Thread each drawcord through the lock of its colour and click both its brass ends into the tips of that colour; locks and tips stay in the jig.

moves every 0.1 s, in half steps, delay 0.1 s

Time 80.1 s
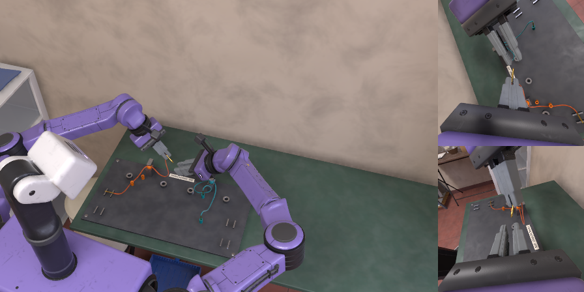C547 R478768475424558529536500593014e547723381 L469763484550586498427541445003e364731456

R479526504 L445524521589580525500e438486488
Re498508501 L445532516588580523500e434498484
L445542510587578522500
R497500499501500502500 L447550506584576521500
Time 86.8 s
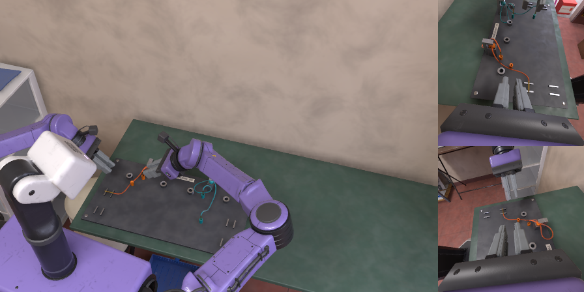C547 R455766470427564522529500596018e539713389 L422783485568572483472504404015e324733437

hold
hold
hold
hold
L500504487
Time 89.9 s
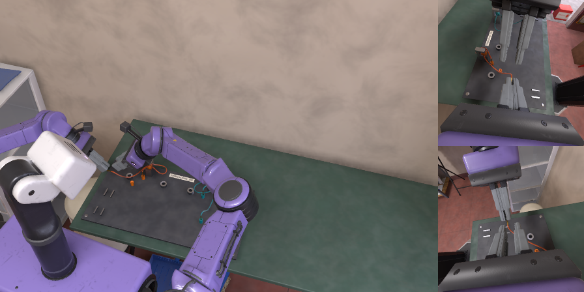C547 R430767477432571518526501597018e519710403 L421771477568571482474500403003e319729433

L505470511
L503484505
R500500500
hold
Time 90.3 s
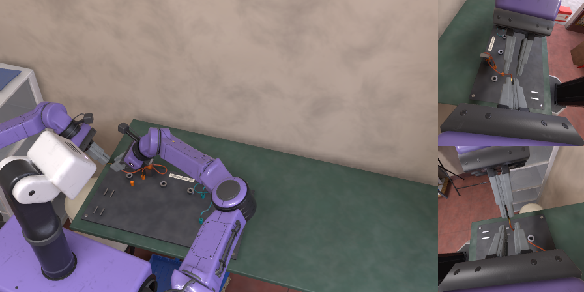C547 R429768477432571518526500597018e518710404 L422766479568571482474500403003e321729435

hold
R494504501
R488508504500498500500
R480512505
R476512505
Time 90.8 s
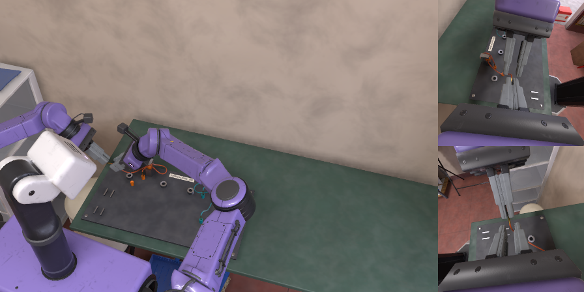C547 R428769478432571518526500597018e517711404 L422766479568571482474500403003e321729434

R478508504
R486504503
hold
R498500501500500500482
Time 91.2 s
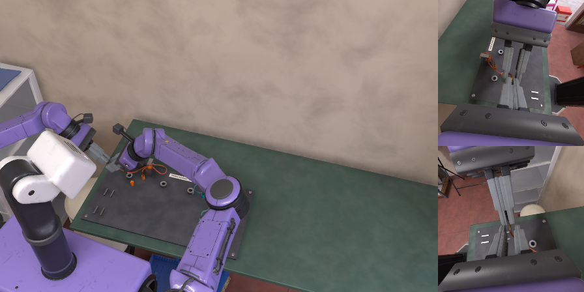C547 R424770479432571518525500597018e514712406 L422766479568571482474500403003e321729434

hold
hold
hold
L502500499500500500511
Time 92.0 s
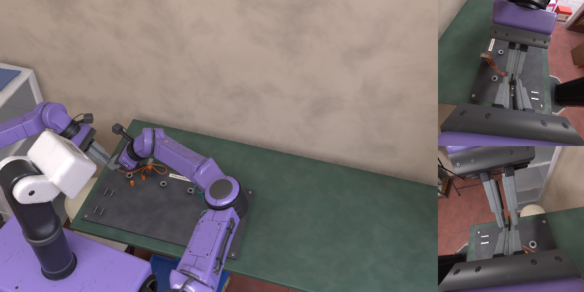C547 R424770479432571518525500597003e513713406 L422766479568571482475500403014e321729434

R504500500506494495500 L471498510499494489500
R509500504513484487500 L462514514496488479500
R518498509523470475500 L455538518494482470500
R522498513535456462500 L453554519493478463500
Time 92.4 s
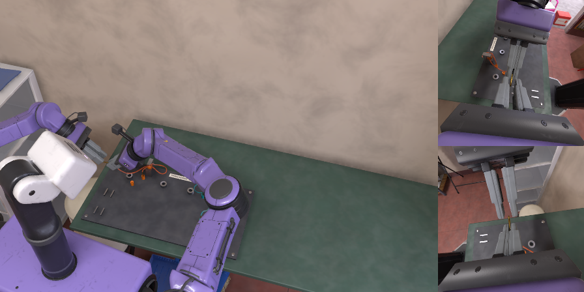C547 R425770479433572518522496597003e513712406 L418766481572567484477501403014e318729431

R529498517546442448500e461454502 L462558517495478467500
R532496520555432439500 L473548513496482473500
R534494519559426435500 L486528507
R531494518562424431500
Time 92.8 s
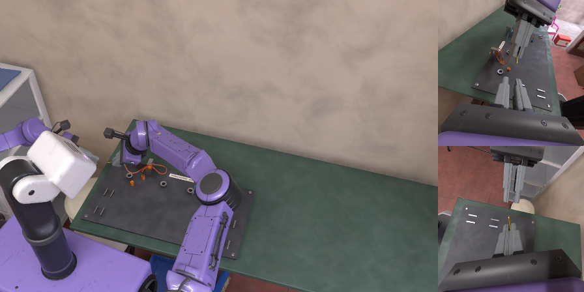C547 R429770482449584519487471595003e507706406 L411775483586551491489500401014e313729424

R527500513562424431500 L500502500499498498500
R523504511562424431500 L500500500
R521510507562424431500e466440481
R518516504562424431500
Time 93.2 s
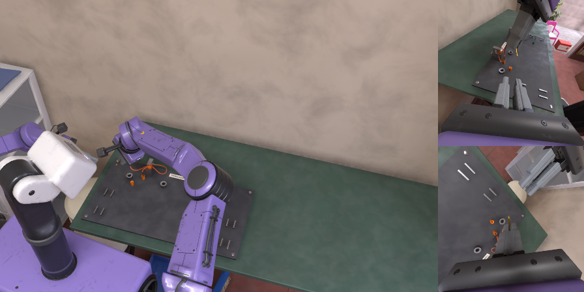C547 R434770484473590534434457561003e502697405 L410776484587548492491500400014e312729424

R515522499561424434500
R513530496558428437500
R513540494549438446500
R510548493539452456500e461490497
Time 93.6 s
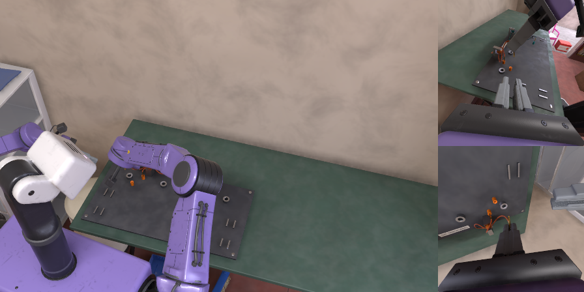C547 R437773485487581558403477510003e495687401 L410777484587548492492500400014e312729424

R504552494526468471500e488518513
R500548496516480483500e504532518
R501538497
R502524499
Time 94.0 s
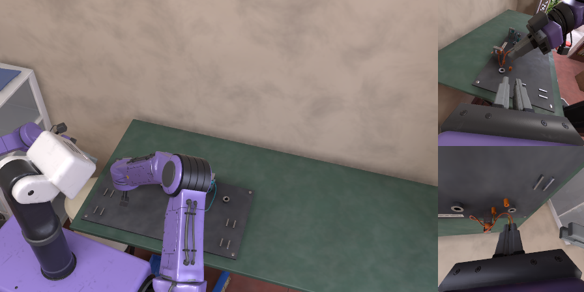C547 R438782484487571569401498484003e490688402 L410776484587548492492500400014e312729424

R500512500
hold
hold
hold
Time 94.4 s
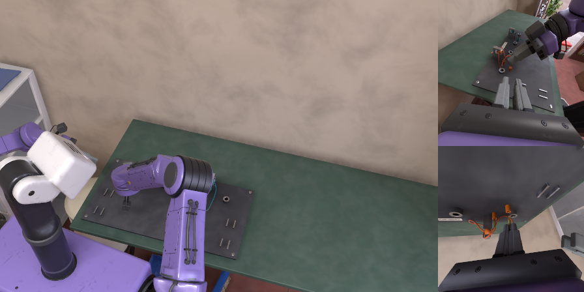C547 R438785484487571570402500482003e491690403 L410776484587548492492500400014e312729424

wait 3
R500504500
R500510500
R500514500
R499514498
R502514499
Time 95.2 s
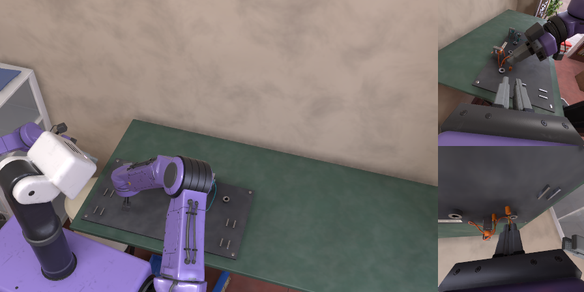C547 R438787484487571570402500482003e491691404 L410776484587548492492500400014e312729424

R502512499
hold
R500504500
R499502498499500498500
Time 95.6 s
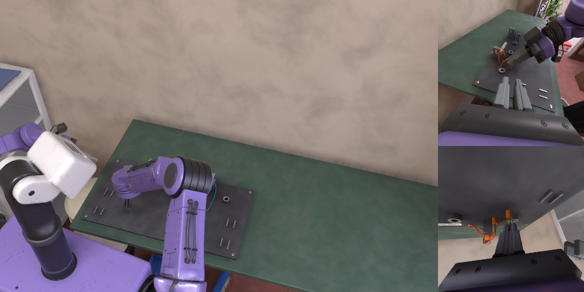C547 R438789484487571570402500482003e491693404 L410776484587548492492500400014e312729424

R499500498
hold
hold
hold
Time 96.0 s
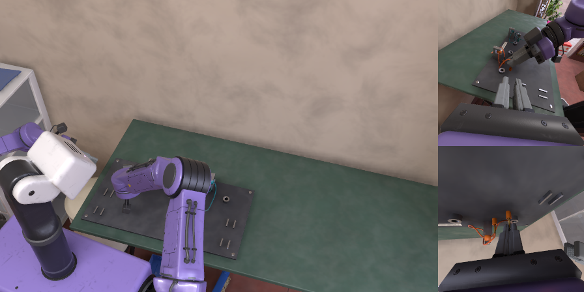C547 R438789484488571569402500482003e490692404 L410776484587548492492500400014e312729424

hold
hold
R500504500
R500510500
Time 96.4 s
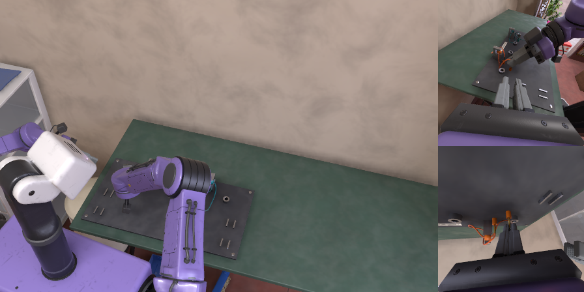C547 R438789484488571569402500482003e490692404 L410776484587548492492500400014e312729424

R500514500
R500516500e513520509
R500516500e519526511
R500520500e521526510
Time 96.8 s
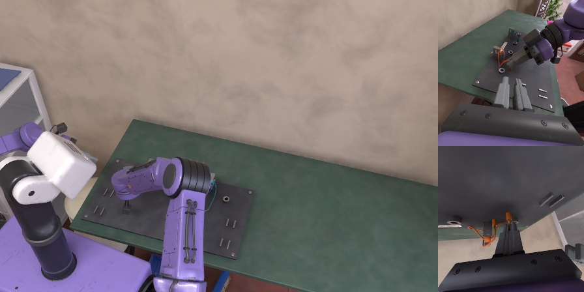C547 R438790484488571570402500482003e490694405 L410776484587548492492500400014e312729424

R500522500
hold
hold
hold
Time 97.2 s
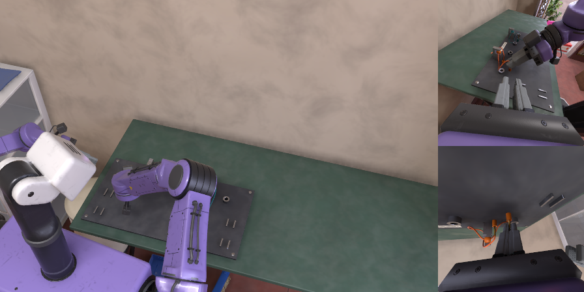C547 R438790484488570571402501482003e493696406 L410776483587548493492500400014e312729424

R500510500498500501500
R500500500500500500511
hold
R501496502
hold
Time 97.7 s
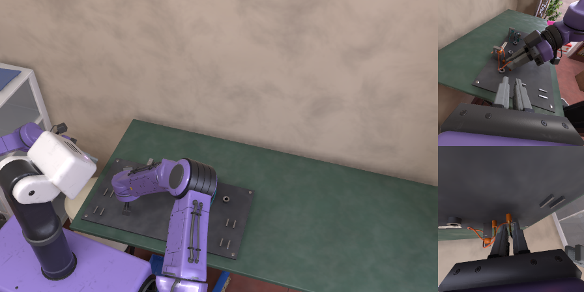C547 R438791484488570571402501482014e493696406 L410777484587548492492500400014e312729424

L503496496
R502500495 L509490496502498504500
R503500487 L518480491500496509500
R504500476 L533458481502492517500
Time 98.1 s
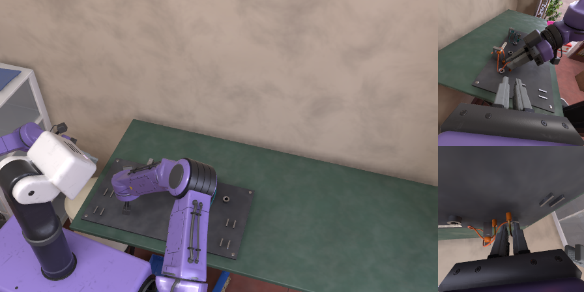C547 R438790484488570571402501482014e493696406 L411776484587548493492500400014e312729424

R507496465 L545440473501488524536
R512488456501502502500 L555428468501486529500
R518474451498504505500 L556430470501484529500
R533456450494512519500 L546442475501486524500
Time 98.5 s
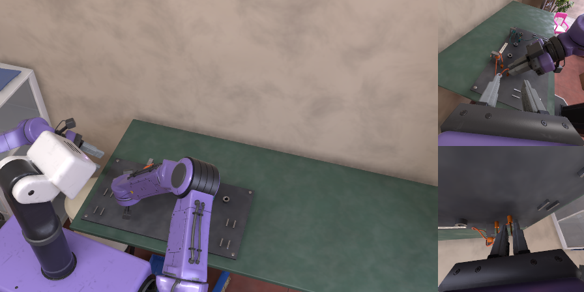C547 R439789478488570571402500483014e495693404 L417767480581559498498500400050e312727424

R555440453487522533500 L532458484502488517500
R583428456480538555500 L517476489
R607424460471552572500e665488413
R628430461463564588500e679510393 L504496498
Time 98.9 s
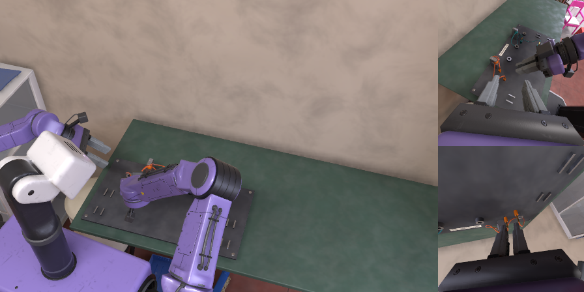C547 R447780470484571568402483494014e509686398 L424759476573568504505501400050e314726427

R640444459458572595536e671528377
R649460457451576598500e652544366
R649472455446580598500e632562361
R649478453439582597500e612584362
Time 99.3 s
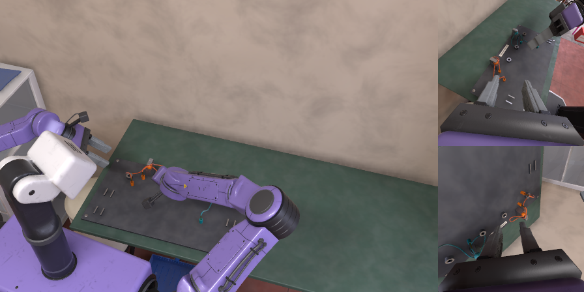C547 R470770463471575560430441540050e539690378 L424758476573568504505501400050e314726427

R646480452434582596500
R644476448428582594500
R640470448427578590500
R625464451428572580500
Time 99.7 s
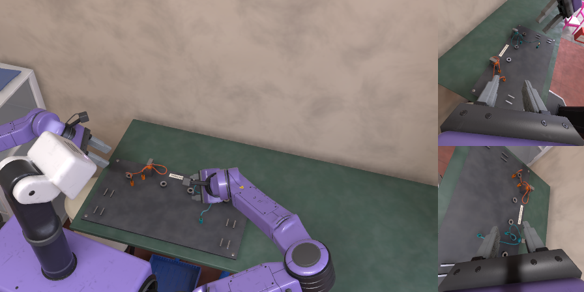C547 R496766455455574550497443582050e556704354 L424759476573568504505500400050e314726427

R610464456434562569500
R582470468448548553500
R558478478462532537500
R530488488479518520500
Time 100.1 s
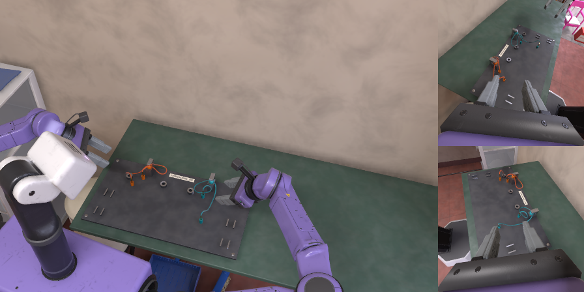C547 R515760447441570541547487587050e559710342 L424758476573568504505500400050e314726427

R513494496
hold
hold
hold
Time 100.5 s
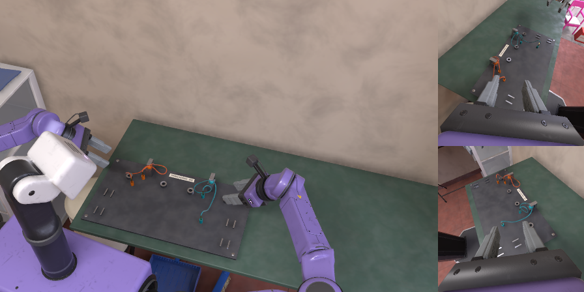C547 R519758446439568540554500584050e559711341 L424759476573568504505500400050e314726427

hold
hold
hold
hold
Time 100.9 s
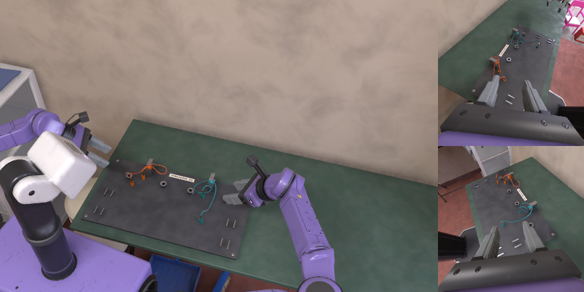C547 R519758446439568540554500584050e559711341 L424759476573568504505500400050e314726427

hold
hold
hold
hold
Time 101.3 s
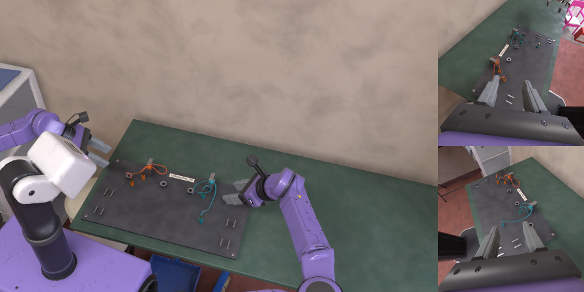C547 R519758446439568540554500584050e559711341 L424759476573568504505500400050e314726427

done
